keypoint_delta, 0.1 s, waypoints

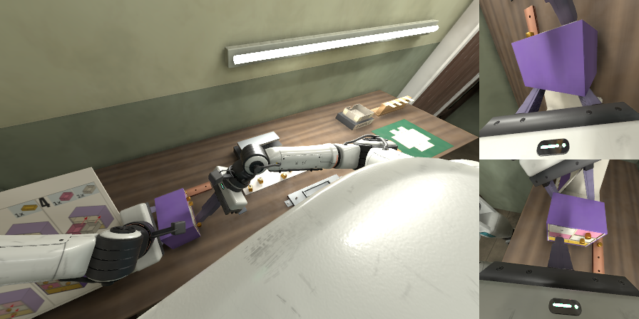R -120 495 185, -60 75 -28, -44 -2 90, 0. L -249 505 173, -22 85 47, 36 52 -77, 70. Base. Camera 552, 0 76 65, 100 0 0

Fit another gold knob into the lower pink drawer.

R488500494502500496498500504 L499500499501499503503498503 B500500500
